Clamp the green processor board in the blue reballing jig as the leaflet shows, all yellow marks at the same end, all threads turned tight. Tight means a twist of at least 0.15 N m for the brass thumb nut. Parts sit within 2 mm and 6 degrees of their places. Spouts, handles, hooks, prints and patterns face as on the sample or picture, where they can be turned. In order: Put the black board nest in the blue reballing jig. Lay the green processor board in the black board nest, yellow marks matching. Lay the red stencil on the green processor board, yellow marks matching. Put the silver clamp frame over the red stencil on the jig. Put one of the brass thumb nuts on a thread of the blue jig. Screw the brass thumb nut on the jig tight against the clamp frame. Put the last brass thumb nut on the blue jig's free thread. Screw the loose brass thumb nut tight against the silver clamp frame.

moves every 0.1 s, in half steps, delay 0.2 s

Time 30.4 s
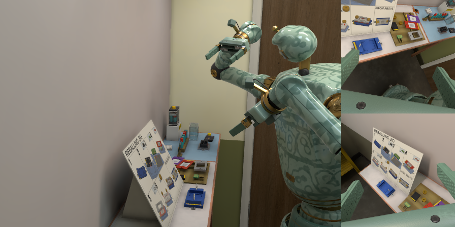C513 R546532630433546441432495573110e560552713 L555572536459560569565467568110e622584462

hold
R493508496
R477522491500500500460
R457540483501502498460
R441556475503506497468 L502498501
R427568470506514492500
R421576467509522486500
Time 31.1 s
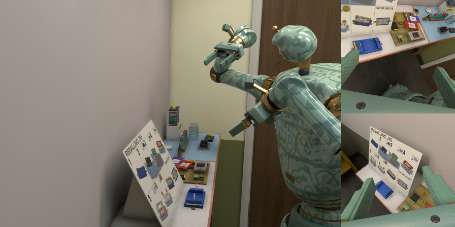C513 R539538627433548443433495574055e559556713 L555572536459560569565467568110e622584462

R418578465510528483500
R416580464510530481500
R419582467510532481500
R425590468510532479500
R440598473508532480500e471494455
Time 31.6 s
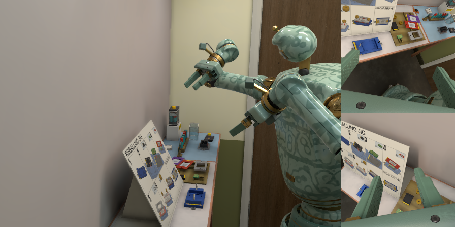C513 R516560618431562463451497587048e549560703 L555572536459560569565467568110e622584462

R458610479507532478500e480484466
R481616490505532478500e485488469
R501618498503530479500e487496472
R513620501503530477500e486510475
R519622502503532477500e483520471
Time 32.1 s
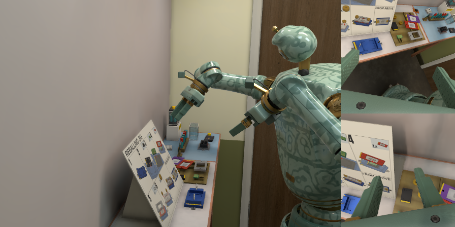C513 R504589612438578487478499598048e541559691 L555572536459560569565467568110e622584462

R519622502501530477500e485532471
R517620502499528478500e489540472
R515610503498522482500e493544479
R511592502498514490500e496538484
R506572501499508494500e498524490
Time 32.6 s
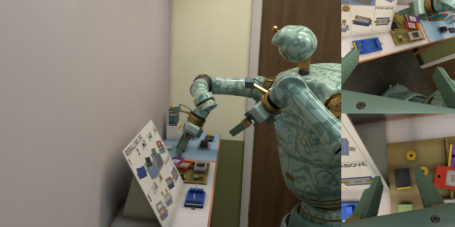C513 R507620613453588502504500600048e537566683 L555572536459560569565467568110e622584462

R504550499
R502526501
R502510501
R500500500
hold
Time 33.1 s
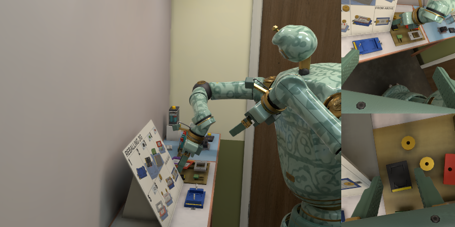C513 R508638613458591505511500599048e537573680 L555572536459560569565467568110e622584463

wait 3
R502496501
hold
hold
R500500500500500500495
R500502500
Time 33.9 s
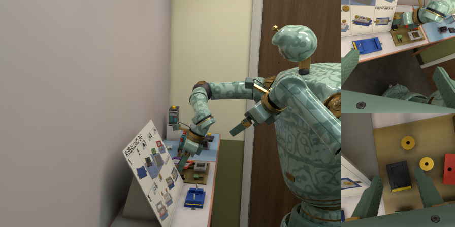C513 R509638613458591505511500599048e537573681 L555572536459560569565467568110e622584463

R500506500
R498508500
R498510500
R498510500
R498510500
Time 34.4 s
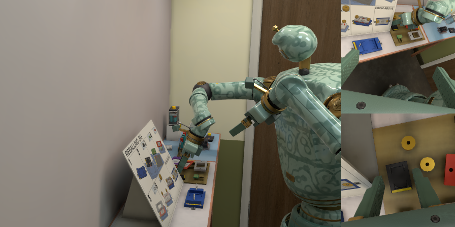C513 R508639613458591505511500599043e537574680 L555572536459560569565467568110e622584463

R498510500
R498510500
R498510500
R500510502
R502510501
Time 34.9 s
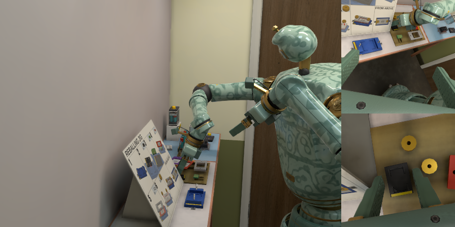C513 R507642613458591505511500599043e537575680 L555572536459560569565467568110e622584463

R502510500e497494495
R500510500e496490493
R500508500e497494497
hold
hold
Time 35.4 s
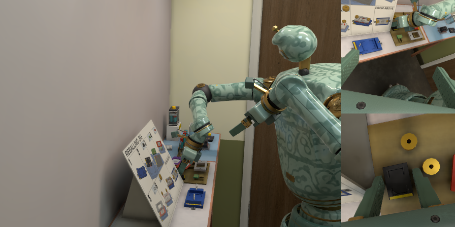C513 R507645613458591505511500599043e537575679 L555572536459560569565467568110e622584462

hold
R502500501500500500491
hold
R500500500500500500495
hold
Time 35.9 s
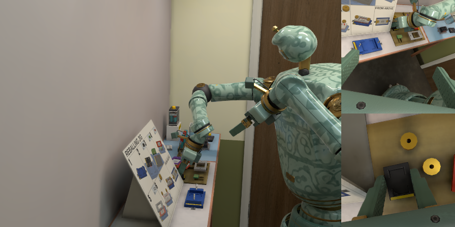C513 R507646613458591505511500599036e536575679 L555572536459560569565467568110e622584462

hold
R500480500
R504458499500502500500
R521436495500516500500
R542428488502534500500
R567446480502550500500e483448436
R584470472502564500500e482452412
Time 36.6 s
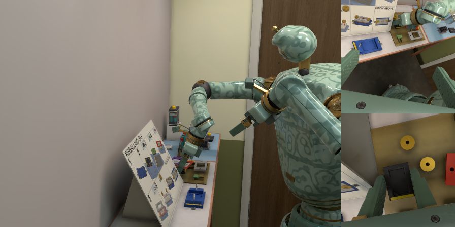C513 R509638613458591506516501599036e536571679 L555572536459560569565467568110e622584462

R588488463502572500500e486474394
R579496451502572500500
R552498433502570500500
R523500415500570500500
R495502409500570500500
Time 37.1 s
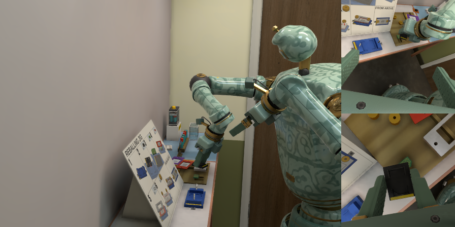C513 R529630603469591528568500574036e532563656 L555572536459560569565467568110e622584462

R475500407500570500500
R464504408499568502500
R463512412499566502500
R469526427499552502500
R477540444499538502500
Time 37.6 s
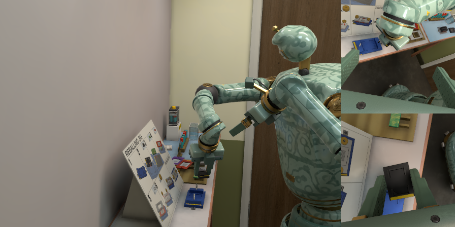C513 R528630579494590542599499515036e538569626 L555572536459560569565467568110e622584462

R485544469499520502500
R491538490499506502500
R496522501
hold
hold
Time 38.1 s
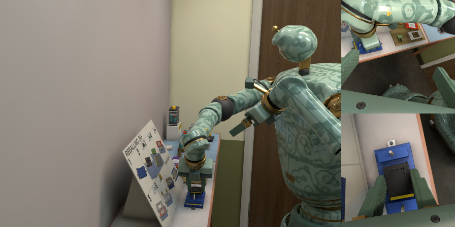C513 R523640566507591542599500484036e549577608 L555572536459560569565467568110e622584462

hold
R499508502500502502500
R499516502
R500516500500500502500
R500512500
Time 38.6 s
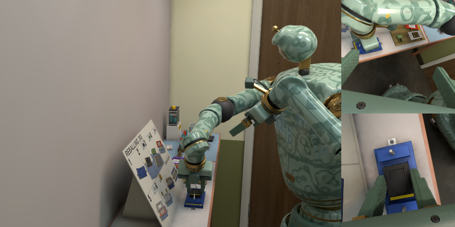C513 R522642566507591541599500483036e549578608 L555572536459560569565467568110e622584463

R500506500
hold
hold
R500500500500500500510
R500500500500500500509
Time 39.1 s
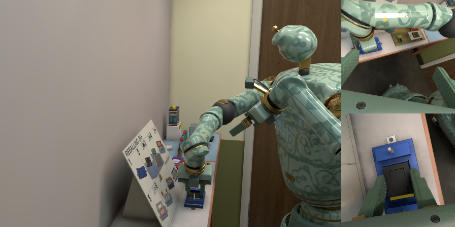C513 R522645566506591542599501483036e550580607 L555572536459560569565467568110e622584462

hold
hold
R502498501
hold
hold
hold
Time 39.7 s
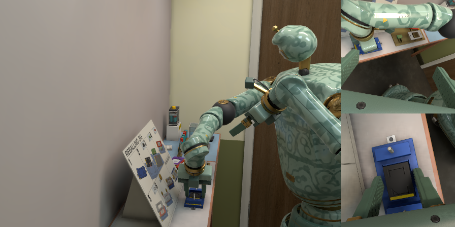C513 R522645566506591542599501483045e550580607 L555572536459560569565467568110e622584462

R500480502
R500462508500500500484
R502454536
R506456570500502500500
R508470599498502500500
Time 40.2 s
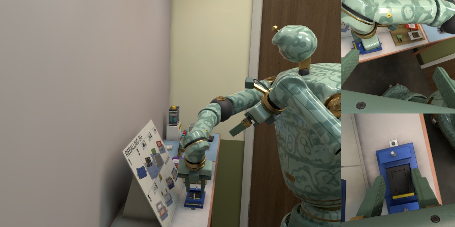C513 R522639568506591542599501484029e548577609 L555572536459560569565467568110e622584462

R512486612498504499500
R512496616498504499500
R512500614
R511506602500502498500
R509510582500504498500
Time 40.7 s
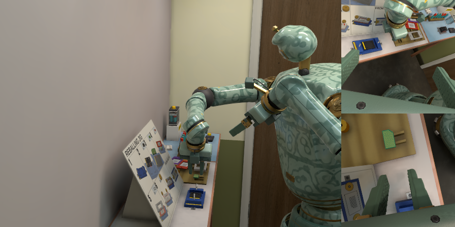C513 R525634595506592539598502482029e534573641 L555572536459560569565467568110e622584462

R506516552
R502520528
R503514512
hold
hold
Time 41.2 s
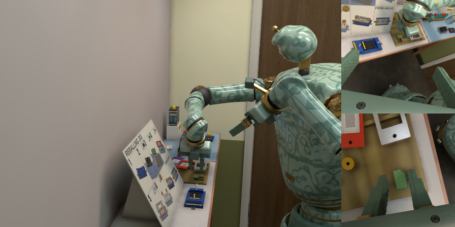C513 R526638611507592539598501480029e533575660 L555572536459560569565467568110e622584462

R500500500
R500502500
R502512500
R502522500
R500524500
R500520500
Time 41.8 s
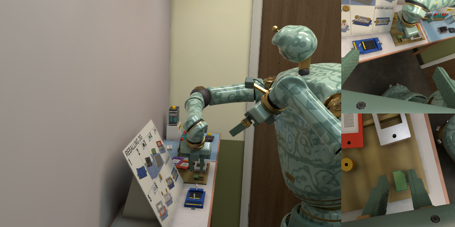C513 R526640611507592539598501480029e533576660 L555572536459560569565467568110e622584463

R500510500
hold
R502500501
R502500501500502500487
hold
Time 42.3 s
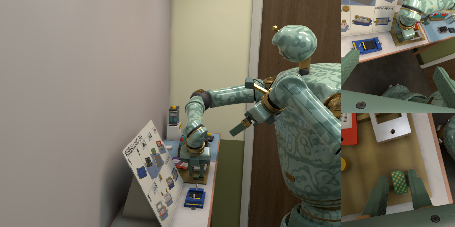C513 R526644611507592539598501480029e533579659 L555572536459560569565467568110e622584462

hold
hold
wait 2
R500478498
R500460492500494500500
R499458476500474500500
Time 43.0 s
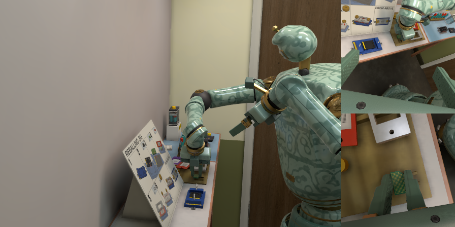C513 R526644611508592539598501479019e533579660 L555572536459560569565467568110e622584462

R497468462500452500500
R497478460500438500500
R498488466500432500500
R497494468500430498500
R499496467498430499500
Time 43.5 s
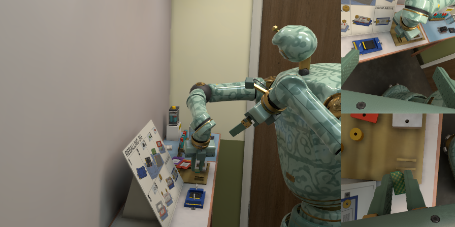C513 R525635603492592539598501517019e532571653 L555572536459560569565467568110e622584462

R499496467498428500500
R499498467498428500500
R499498467500428500500
R497498468500430500500
R497498468498432500500
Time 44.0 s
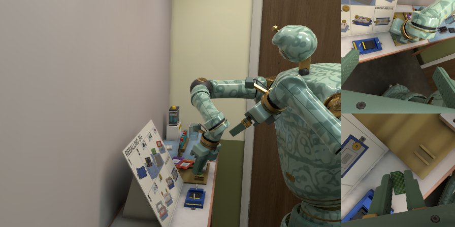C513 R524634594470592525565500576019e532565649 L555572536459560569565467568110e622584463

R499500467498432500500
R499500467500428500500
R499498467500428500500
R499498467498430500500
R497498468498430499500e499496523
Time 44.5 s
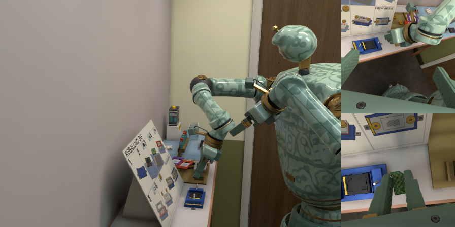C513 R523634585460592502502499600019e532563651 L555572536459560569565467568110e622584463

R499500467498428499500e499496523
R499500467498428500500
R499500467498428500500
R499500467498430500500
R499500467498430500500
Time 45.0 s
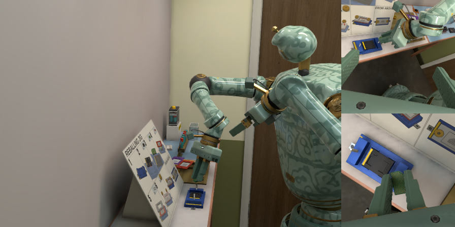C513 R523635576468592476438499579019e532562656 L555572536459560569565467568110e622584462

R497502468498432500500
R497506468498440500500
R499510467498448500500
R500518473500466500500
R500524484500484500500
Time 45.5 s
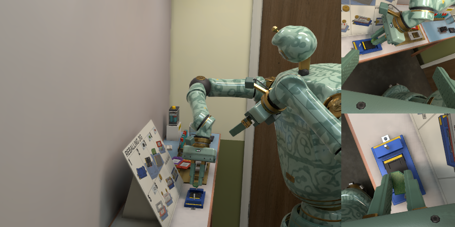C513 R522636566488592462404500528019e532564657 L555572536459560569565467568110e622584462

R501518494
hold
hold
R502498500
R502500500
R500506500500498502500
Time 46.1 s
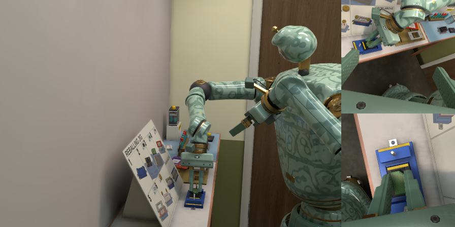C513 R521640563493592461401500517019e532568653 L555572536459560569565467568110e622584462

R498514500
R498514500
R500510500
R502504500498500500500
hold
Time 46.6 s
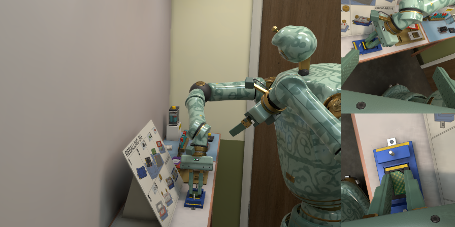C513 R521643563493592461401499516019e532569653 L555572536459560569565467568110e622585462

hold
R500500502500500500509
hold
hold
R500500500
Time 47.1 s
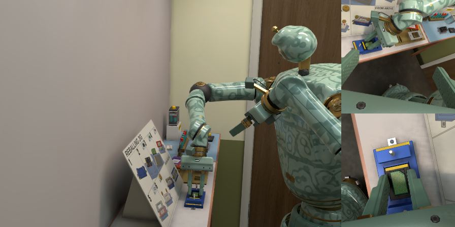C513 R521643563492591460401499516028e532570653 L555572536459560569565467568110e622584462

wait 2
R500480502
R498462511500504500530
R497458540500522502500
R493464569502540501500
R494478573502556500500
R494492565502566500500
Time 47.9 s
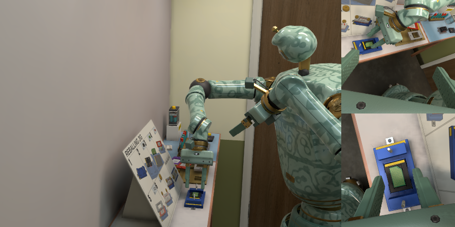C513 R521637567489591461403498524057e532566658 L555572536459560569565467568110e622585462

R495498559502570501500e504484518
R495500557504572501500
R495500557504572501500
R495500557504572501500 L500500500
R495500557504572501500
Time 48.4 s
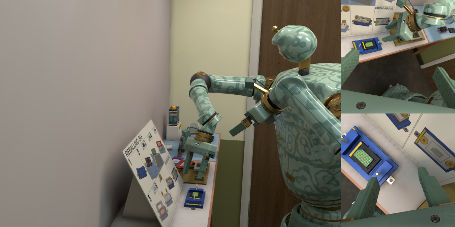C513 R519634585468592475434498575058e533561667 L555572536459560569565467568110e622584462

R495500557504572501500
R495500557504570499500
R495500557504570499500
R495500557504570499500
R494498555504572499500
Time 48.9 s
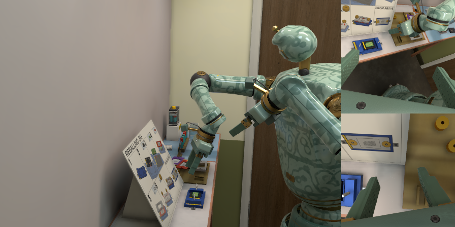C513 R517634601460592502496496600058e533561668 L555572536459560569565467568110e622584462

R495498557504572499500
R495500559502572500500e502500510
R497500558502572500500e504502516
R497498556504570499500
R494500555503568497500
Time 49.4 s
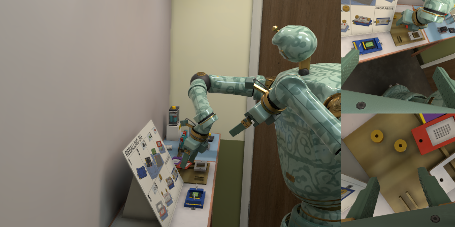C513 R516634615470592526554494584058e534561670 L555572536459560569565467568110e622584462

R495500557501570498500
R495498557500572500500
R495498559502572500500
R495500559501570498500
R495502559500568498500
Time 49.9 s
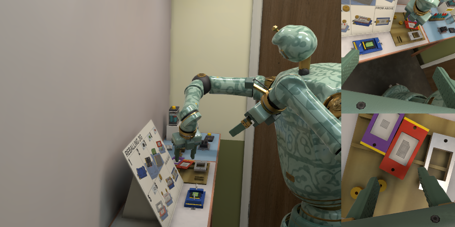C513 R514634632497592539597493524058e535564677 L555572536459560569565467568110e622584463

R494504563500558498500
R494506565502544500500
R497514548502524500500
R498520529500508500500
R499514513
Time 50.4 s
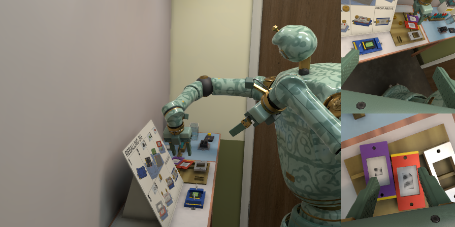C513 R513635649521592533594491467058e540568689 L555572536459560569565467568110e622584463

hold
hold
hold
R500502502
R500508502
R502510500
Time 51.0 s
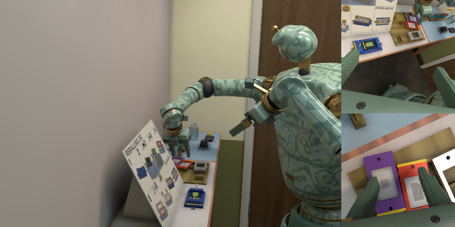C513 R513638653522592533593491463058e541570692 L555572536459560569565467568110e622584463

R501510498
R500508500
R500508502
R502510500
R502510500
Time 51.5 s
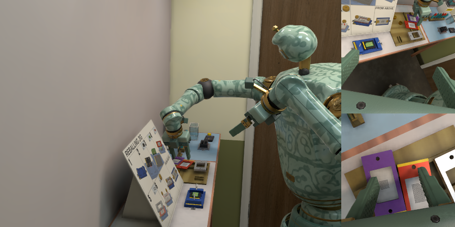C513 R513641653522592533593491463058e541571691 L555572536459560569565467568110e622584463

hold
hold
hold
R494500501
R488500503
R488498501
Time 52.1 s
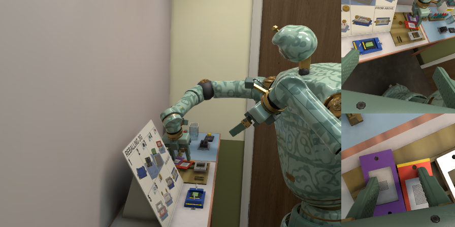C513 R513643653522592533593491463058e541572691 L555572536459560569565467568110e622584463

R488498501
R488500503
R488498503
R492492502
R498486500
